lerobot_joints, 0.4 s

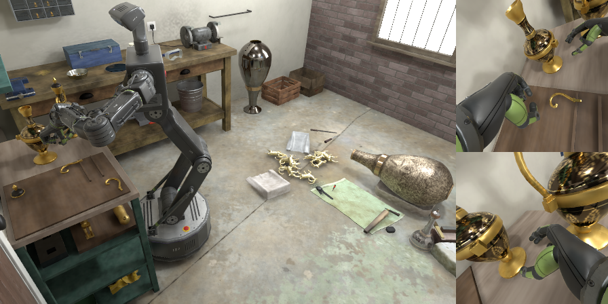R joints 24 29 -64 104 -31 -61 151, 519 -58 869, 65 60 -47, 68 -73 0, 65, tips 15 7 124, 24 87 126, 7 87 125, -10 40 66, -22 39 60. L joints 76 62 -84 121 58 -57 39, 460 194 976, 0 0 -100, -89 45 0, 7, tips 17 -31 105, 18 -61 106, 6 -44 73, -10 -40 66, -21 -39 59. Torso joints 471. Base. Camera -20 1547 1785, -19 -79 -58, -97 24 0
{"right_j1.pos": 24.2, "right_j2.pos": 28.8, "right_j3.pos": -64.0, "right_j4.pos": 103.5, "right_j5.pos": -31.5, "right_j6.pos": -60.9, "right_j7.pos": 151.4, "right_grip.pos": 67, "right_thumb_x.pos": 15.1, "right_thumb_y.pos": 7.0, "right_thumb_z.pos": 124.1, "right_index_x.pos": 23.8, "right_index_y.pos": 86.5, "right_index_z.pos": 125.7, "right_middle_x.pos": 6.8, "right_middle_y.pos": 86.6, "right_middle_z.pos": 125.2, "right_ring_x.pos": -9.8, "right_ring_y.pos": 40.0, "right_ring_z.pos": 65.8, "right_little_x.pos": -21.7, "right_little_y.pos": 38.8, "right_little_z.pos": 59.6, "left_j1.pos": 75.6, "left_j2.pos": 62.2, "left_j3.pos": -84.3, "left_j4.pos": 120.6, "left_j5.pos": 58.5, "left_j6.pos": -56.9, "left_j7.pos": 38.6, "left_grip.pos": 7, "left_thumb_x.pos": 17.2, "left_thumb_y.pos": -30.8, "left_thumb_z.pos": 105.4, "left_index_x.pos": 18.1, "left_index_y.pos": -61.4, "left_index_z.pos": 106.3, "left_middle_x.pos": 6.1, "left_middle_y.pos": -43.7, "left_middle_z.pos": 73.0, "left_ring_x.pos": -10.0, "left_ring_y.pos": -40.3, "left_ring_z.pos": 65.6, "left_little_x.pos": -21.4, "left_little_y.pos": -39.2, "left_little_z.pos": 59.1, "t1.pos": 471.1, "forward.pos": 0.0, "left.pos": 0.0, "turn_left.pos": 0.0}

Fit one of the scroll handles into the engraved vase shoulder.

{"right_j1.pos": 24.2, "right_j2.pos": 28.8, "right_j3.pos": -64.0, "right_j4.pos": 103.4, "right_j5.pos": -31.5, "right_j6.pos": -60.9, "right_j7.pos": 151.5, "right_grip.pos": 67, "right_thumb_x.pos": 15.2, "right_thumb_y.pos": 6.6, "right_thumb_z.pos": 124.1, "right_index_x.pos": 23.8, "right_index_y.pos": 86.7, "right_index_z.pos": 125.7, "right_middle_x.pos": 6.7, "right_middle_y.pos": 86.8, "right_middle_z.pos": 125.3, "right_ring_x.pos": -9.9, "right_ring_y.pos": 39.9, "right_ring_z.pos": 65.8, "right_little_x.pos": -21.4, "right_little_y.pos": 38.9, "right_little_z.pos": 58.9, "left_j1.pos": 68.1, "left_j2.pos": 75.7, "left_j3.pos": -88.3, "left_j4.pos": 125.3, "left_j5.pos": 62.0, "left_j6.pos": -41.8, "left_j7.pos": 19.5, "left_grip.pos": 10, "left_thumb_x.pos": 17.1, "left_thumb_y.pos": -29.0, "left_thumb_z.pos": 106.6, "left_index_x.pos": 17.4, "left_index_y.pos": -64.3, "left_index_z.pos": 107.9, "left_middle_x.pos": 6.0, "left_middle_y.pos": -43.3, "left_middle_z.pos": 74.2, "left_ring_x.pos": -10.0, "left_ring_y.pos": -39.3, "left_ring_z.pos": 65.8, "left_little_x.pos": -21.2, "left_little_y.pos": -39.6, "left_little_z.pos": 59.3, "t1.pos": 471.1, "forward.pos": 0.0, "left.pos": -0.1, "turn_left.pos": 0.0}
